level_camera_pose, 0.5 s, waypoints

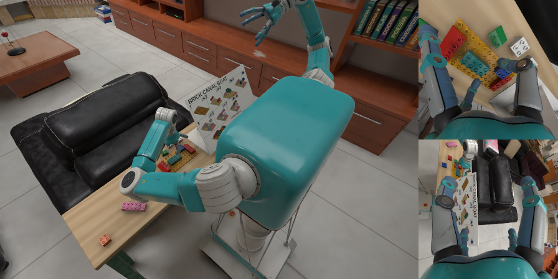R 160 354 913, -81 54 -21, -24 1 97, 126, tips 0 -73 123, 72 0 123, 0 72 123, -72 0 123. L -186 788 660, -4 100 7, -72 -8 69, 46, tips 0 29 123, 92 0 112, 0 -30 123, -91 0 113. Base. Camera 858, -1 74 67, 100 2 0
R540589478419554479476501597126t500500500i500500500m500500500r500500500 L453697415496600507428492569046t500500500i500500500m500500500r500500500 B500500500

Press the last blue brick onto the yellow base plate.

L470693382496599515427487567047t500501500i504500497m500499500r495500496
